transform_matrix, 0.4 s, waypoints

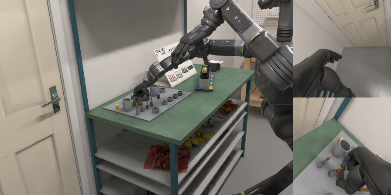R 673 -189 71, 0 0 -100, 92 -39 0, 2, tips 18 33 107, 18 57 108, 6 43 74, -10 40 66, -22 39 60. L 407 294 422, 0 0 -100, -97 -25 0, 96, tips 15 12 123, 21 -106 124, 4 -106 125, -13 -107 122, -28 -104 102. Base. Camera 437 1245 668, 13 -92 -37, -99 -12 -5
right matrix: 0.386 0.922 -0.001 0.673 0.922 -0.386 0.000 -0.189 0.000 -0.001 -1.000 0.071; gripper: 0.002; thumb: 0.018 0.033 0.107; index: 0.018 0.057 0.108; middle: 0.006 0.043 0.074; ring: -0.010 0.040 0.066; little: -0.022 0.039 0.060
left matrix: 0.247 -0.969 0.000 0.407 -0.969 -0.247 0.001 0.294 -0.001 -0.001 -1.000 0.422; gripper: 0.096; thumb: 0.015 0.012 0.123; index: 0.021 -0.106 0.124; middle: 0.004 -0.106 0.125; ring: -0.013 -0.107 0.122; little: -0.028 -0.104 0.102
base: 0.000 0.000 0.000

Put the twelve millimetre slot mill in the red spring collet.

right matrix: 0.386 0.922 -0.001 0.673 0.922 -0.386 0.000 -0.189 0.000 -0.001 -1.000 0.075; gripper: 0.000; thumb: 0.018 0.037 0.104; index: 0.019 0.053 0.106; middle: 0.006 0.043 0.071; ring: -0.010 0.040 0.063; little: -0.020 0.039 0.056
left matrix: 0.247 -0.969 0.000 0.407 -0.969 -0.247 0.002 0.293 -0.002 -0.001 -1.000 0.422
